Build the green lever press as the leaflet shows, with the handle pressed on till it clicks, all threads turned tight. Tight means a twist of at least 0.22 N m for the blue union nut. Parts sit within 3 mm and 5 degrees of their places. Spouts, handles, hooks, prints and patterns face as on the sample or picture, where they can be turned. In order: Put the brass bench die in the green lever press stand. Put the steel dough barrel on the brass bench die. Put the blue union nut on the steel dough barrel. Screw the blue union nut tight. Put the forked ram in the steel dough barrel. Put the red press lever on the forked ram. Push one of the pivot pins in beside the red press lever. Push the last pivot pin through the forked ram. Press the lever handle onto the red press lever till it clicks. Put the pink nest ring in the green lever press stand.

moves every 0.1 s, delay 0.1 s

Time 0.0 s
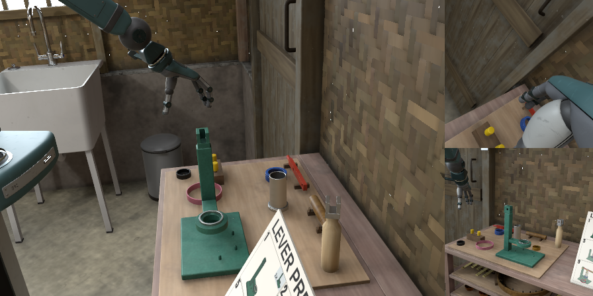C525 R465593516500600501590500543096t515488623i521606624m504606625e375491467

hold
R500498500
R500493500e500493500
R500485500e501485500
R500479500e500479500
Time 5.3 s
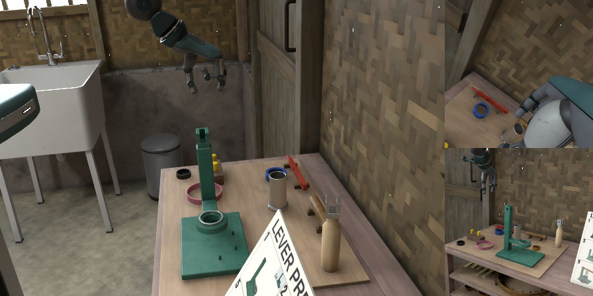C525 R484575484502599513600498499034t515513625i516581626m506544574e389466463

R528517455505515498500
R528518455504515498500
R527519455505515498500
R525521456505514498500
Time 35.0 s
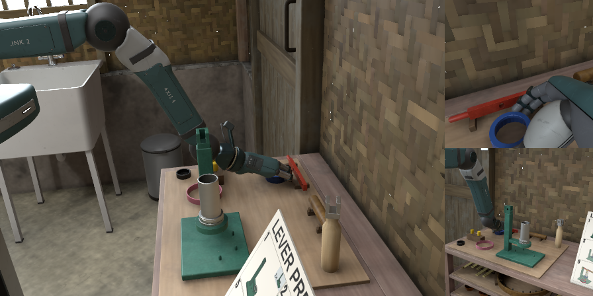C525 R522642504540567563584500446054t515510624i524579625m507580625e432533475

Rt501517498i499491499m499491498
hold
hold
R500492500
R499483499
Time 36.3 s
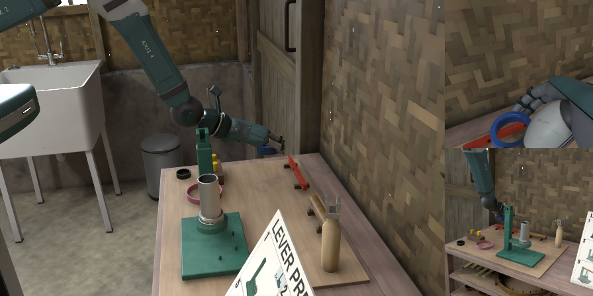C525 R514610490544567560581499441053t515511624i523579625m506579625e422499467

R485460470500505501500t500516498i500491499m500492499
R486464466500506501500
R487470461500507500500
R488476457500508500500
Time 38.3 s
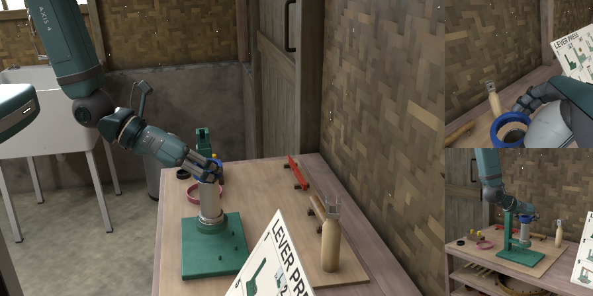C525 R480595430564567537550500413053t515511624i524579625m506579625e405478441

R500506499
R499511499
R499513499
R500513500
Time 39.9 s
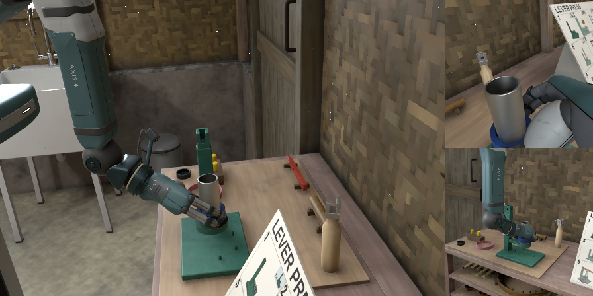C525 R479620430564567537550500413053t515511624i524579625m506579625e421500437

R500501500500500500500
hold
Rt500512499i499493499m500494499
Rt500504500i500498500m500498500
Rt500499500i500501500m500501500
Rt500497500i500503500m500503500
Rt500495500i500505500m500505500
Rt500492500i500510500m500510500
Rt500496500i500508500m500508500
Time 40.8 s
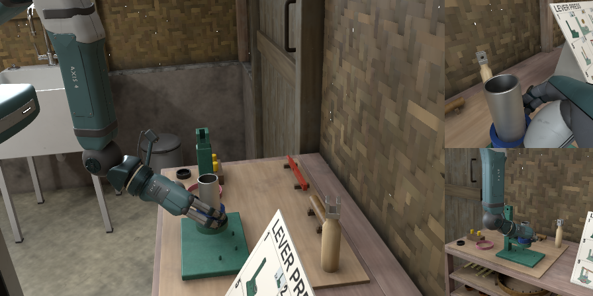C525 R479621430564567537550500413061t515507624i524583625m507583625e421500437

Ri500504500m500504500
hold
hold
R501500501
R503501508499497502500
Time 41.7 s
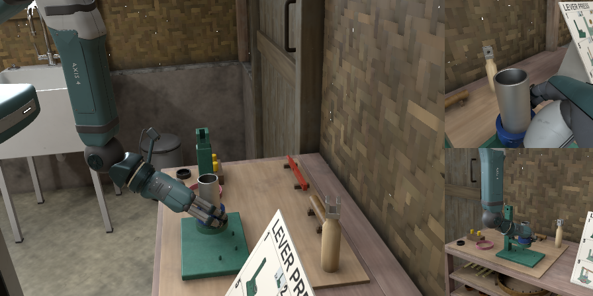C525 R476621431560571537552500415072t515504624i525592625m507591625e420499437

R468500504i499497500m499498500
R478500497500503500500i499493501
R492500484500505500500i499492501
R506501473500506500500i500497500
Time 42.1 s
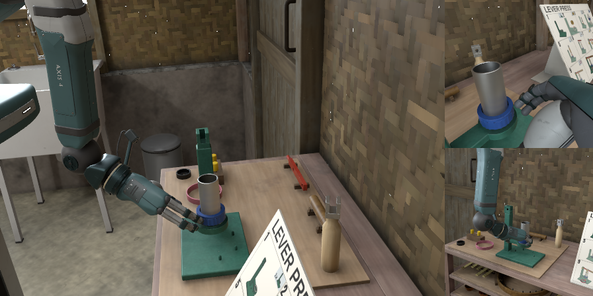C525 R467621428562571534548500412070t515504624i524588626m506589625e419498434

R516501469500505500500i500501500
R522500476500503500500
R523500488
R516500506500498500500
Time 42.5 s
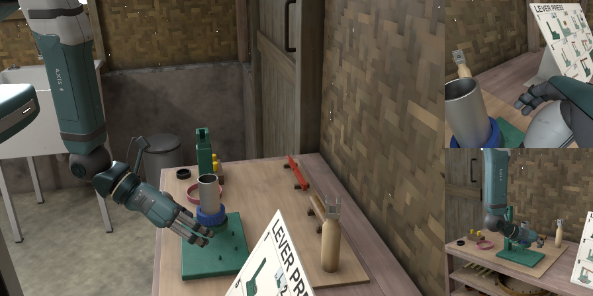C525 R476622419563571531544500410071t514503624i524589626m506589626e418499431

R510499521500495500500
R517500523500494500500t504504501
R523501519500495500500t505504501
R511500518500495499500t505506501
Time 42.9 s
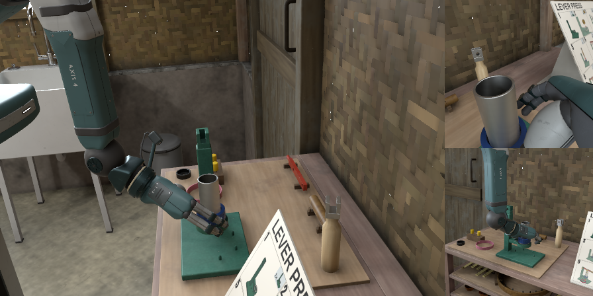C525 R482622429560571536551501414073t514501624i524589626m506589626e420500437

R493499518
R480499507500500500500t500502500
R474500495500503500500t499499500
R469500498
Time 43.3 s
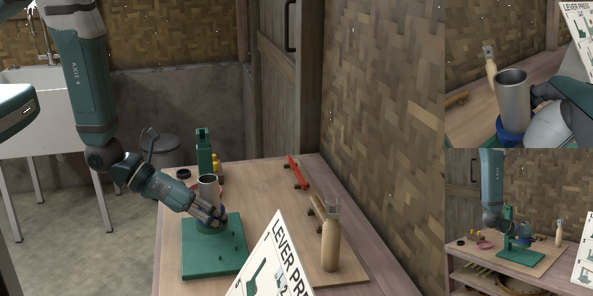C525 R476621431561571537552500415070t516506625i524592625m506590626e420499437

R468500505i500497500
R478500497500502500500t499499500i500494500
R492500483500504500500i500492501
R506501473500505500500i500497500
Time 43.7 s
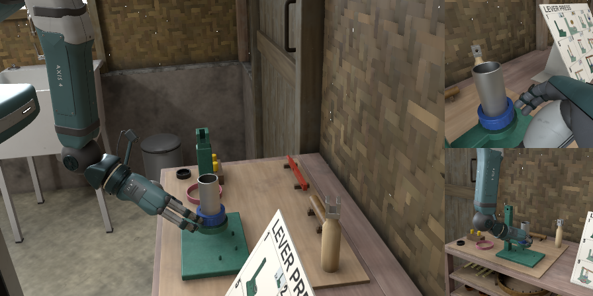C525 R467621428562571534548500412069t515504625i524589625m506589626e419498434

R516501469500505500500i500501500
R522500476500503500500i500501500
R523500488i500501500
R516500506500498500500
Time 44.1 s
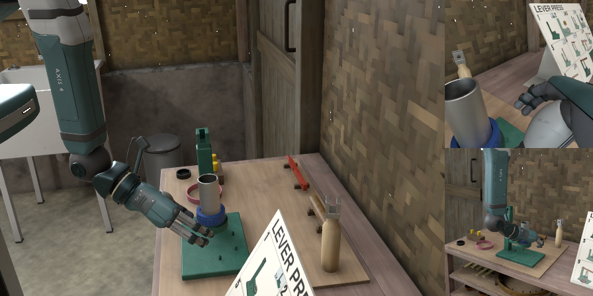C525 R476622419563571531544500410071t514503624i524589625m506589626e418499431

R510499521500495500500
R517501523499494500500t504504501
R523501517500495500500t505504501
R514499510500497499500t505506501
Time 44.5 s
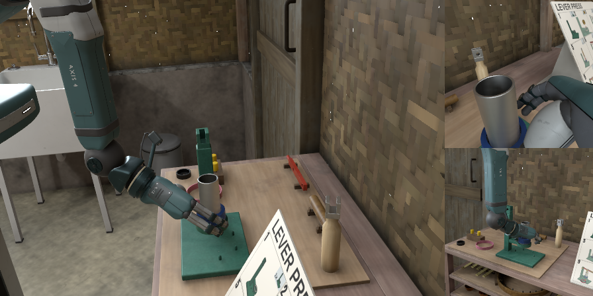C525 R481622428561571536551500414074t513500624i524589625m506589626e420499435

R501499505t504507500
R494499503t503506500
R494499503
R496499503
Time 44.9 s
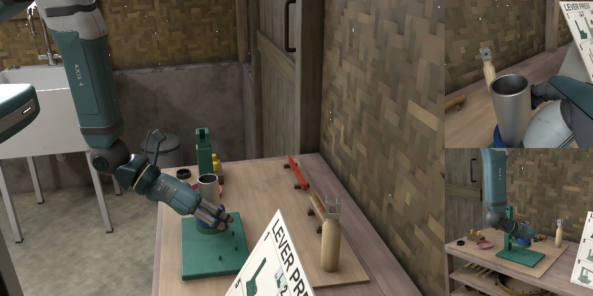C525 R482621430561570537552500415067t517506624i524589625m506589626e421500437

Rt499500500
Rt498498500
Rt498497500
R500500501
R499500506500499501500
R497501510500498501500
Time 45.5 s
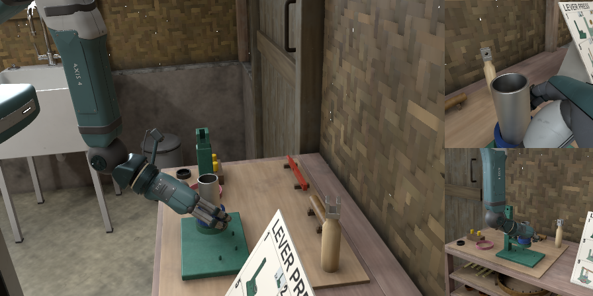C525 R481621431560570537552500415069t516505624i524589625m506589626e421499438

R488501503500500500500
R477500494500503500500
R469500497m500498500
R468500504500501500500
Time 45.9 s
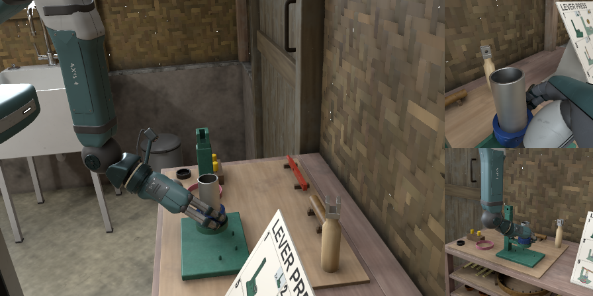C525 R474621431560571537551500414072t516504624i524593625m506590626e420498437

R478500497500502500500i500494501
R492500484500504500500i500492501
R506501473500506500500i500497500
R516501469500505500500i500500499
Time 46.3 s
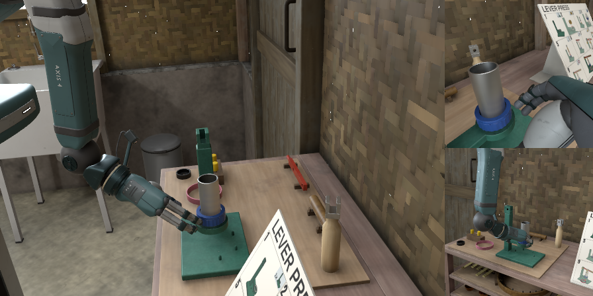C525 R468622427562571534547500412069t516504624i524588626m506589626e419499433

R522500476500503500500i500502500
R523499487
R516500505500498500500
R511500521500495500500
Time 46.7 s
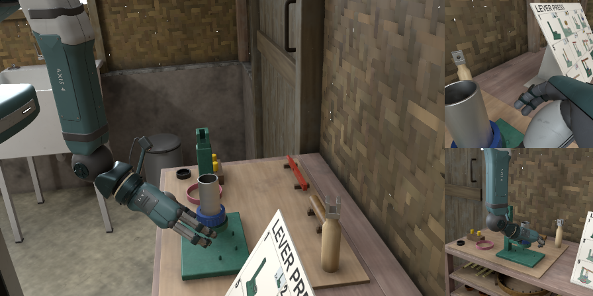C525 R476622419563571532544501410072t512502624i524590626m506589626e419499432

R518501523499494500500t504504501
R523501519499494499500t504505501
R510500518500496499500t504506501
R493499518500497500500t503507501
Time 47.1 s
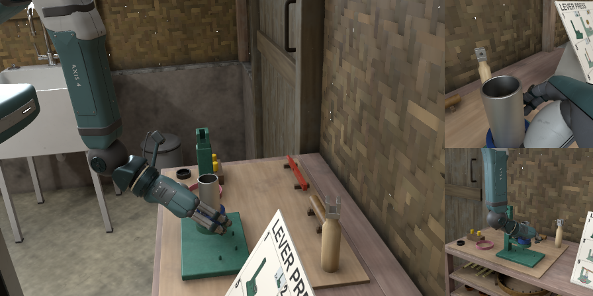C525 R483622430560571537552500415072t515502624i524590626m506589626e421500438

R480499507500500500500t501502500
R474499495500503500500t499499500
R469500498
R468500505i500497500
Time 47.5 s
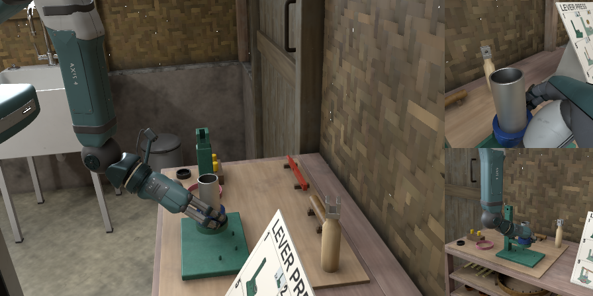C525 R474621431561571536552500414071t516505625i524593625m506590626e420498437

R478500497500502500500i500494500
R492501483500505500500i500492501
R506501473500506500500i500497500
R516500470500505500500i500501500
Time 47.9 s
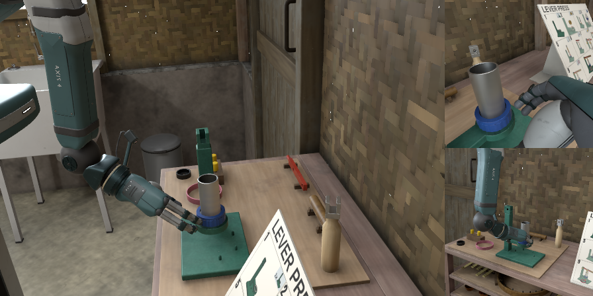C525 R467622427562571533547500412069t516504625i524588626m506589626e419499433

R522500476500503500500i500501500
R523500487i500501500
R517500505500497500500
R511499521500495500500
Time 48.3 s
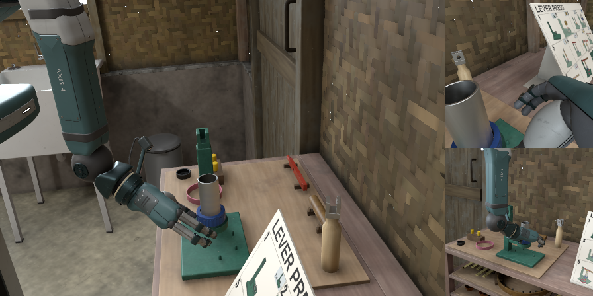C525 R476622419563571532544500410072t512502624i524589625m506589626e419499432

R517501523500494500500t504504500
R523501519499495499500t505505500
R511500518500495499500
R493499518500497500500t504507501
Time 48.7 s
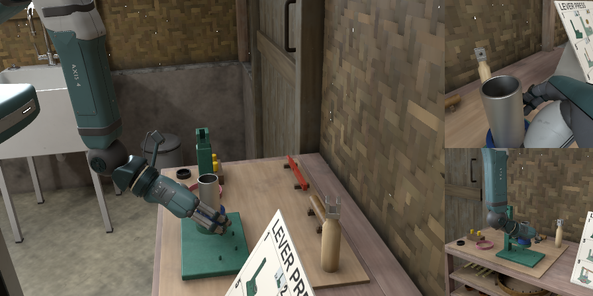C525 R483622430561571537552500415072t515502624i524589625m506589626e421500438

R480499507500500500500t501502501
R474499495500503500500t499499500
R469501498
R467500504
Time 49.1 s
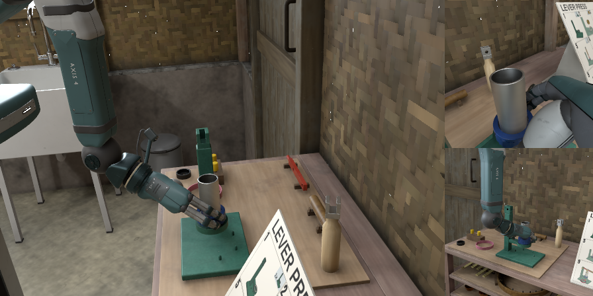C525 R475621431561571537551500414071t516505625i524593625m506590626e420499437

R477500497500502500500i499493501
R491500483500505500500i499491501
R506501472500506500500i500496500
R516501469500505500500i500501500
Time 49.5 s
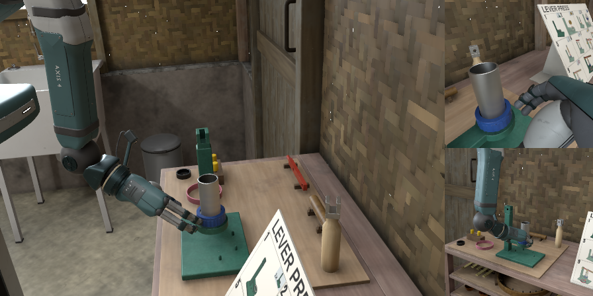C525 R468622427562571533547500412069t515505624i524588626m506589626e419499433

R522500477500503500500i500502500
R523500488
R516500505500497500500
R511499521500495500500
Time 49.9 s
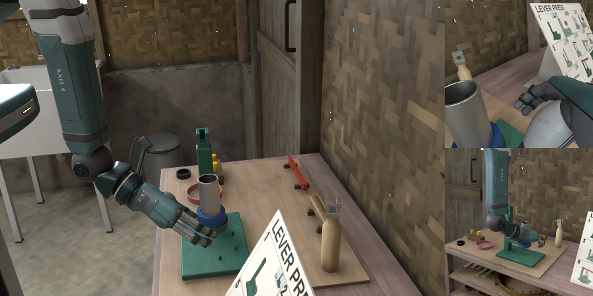C525 R476622419563571532544500410071t512502624i524589626m506589626e419499432

R517501524500494500500
R524501518499495500500t509500502
R516500509499496501500t508503502
R502499503498497503500t506504501
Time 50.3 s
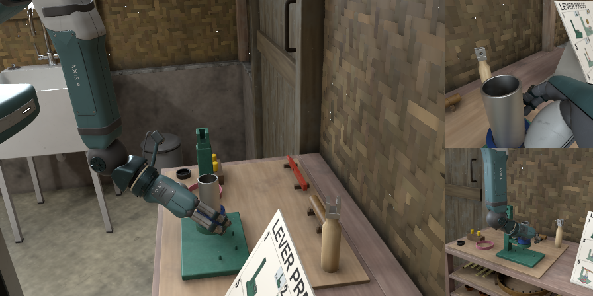C525 R483622429560571537552500415073t514501624i524589626m506589626e421500437

R495498503496496505500t504504500
R494497504495494507500t502504500
R497498503493493508500t499501500
R499499501492491509500t497499500
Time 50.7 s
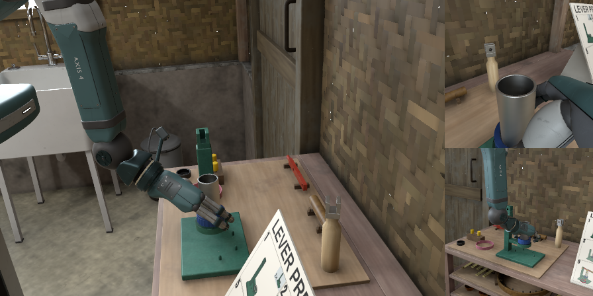C525 R481621430551578536558499419068t519506625i524589626m506589626e418496438

R501499501492491509500
R501499501493492508500
R501499501495494506500
R501499500497496504500t499500500
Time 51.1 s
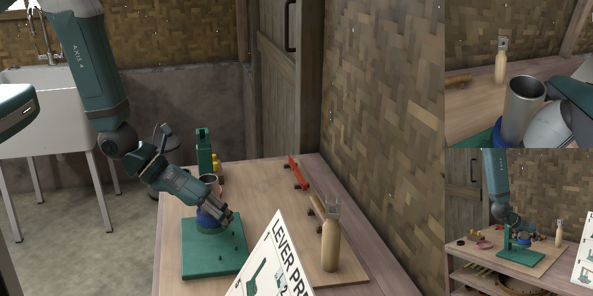C525 R481621430537587532568498427069t516505625i524589626m506589626e417493439

R500500500498498502500
R500500500
hold
R500500500500500500500
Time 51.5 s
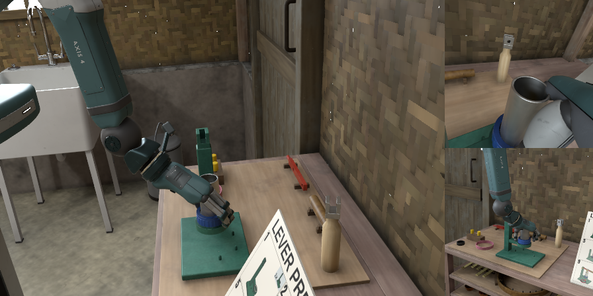C525 R481621430534589531570498429069t515505625i524589626m506589626e416492439

Rt500503500i500496500m500495500
hold
Ri500496500m500495500
Rt500503500i500496500m500495500
Ri500496500m500495500
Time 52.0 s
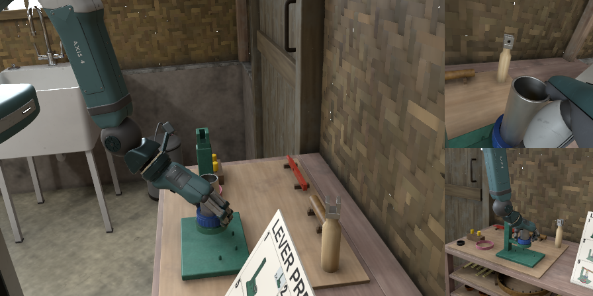C525 R481621430534589531570498429061t515508625i524584626m506583626e416492439

Rt500503500i500496500m500495500
Rt500498500i500495500m500494500
Ri500495500m500498500
Ri500495500m500500499
Ri500495500
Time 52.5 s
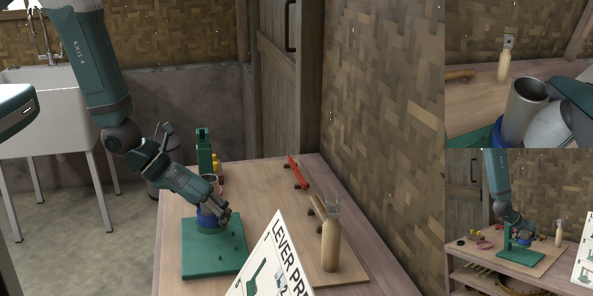C525 R481621430534589531570498429056t515507625i523577626m506579626e416492439

Rt500499500i500495500
Rt500511500i500494499m500493499
Rt501524497i499489497m500487497
Rt502535494i498484496m500483496
Rt502533494
Rt502534493i498481496m499481495
hold
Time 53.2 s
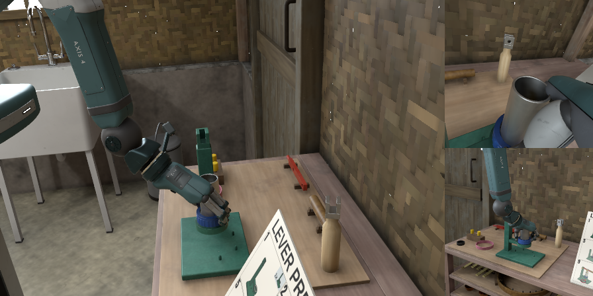C525 R481621431534589531570498429050t515510625i524574625m506577625e416492439

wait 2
R499500500501502499500
R499500500503504497500
R498500500505506495500
R498500499506507494500
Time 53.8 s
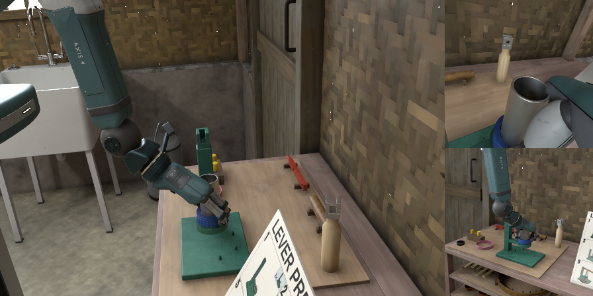C525 R481621431537587532568498426050t515510625i524574625m506577625e417493439

R498500499507508494500
R498501499508508493500
R497501499508508493500t507534493m500480494
R497501498508508493500
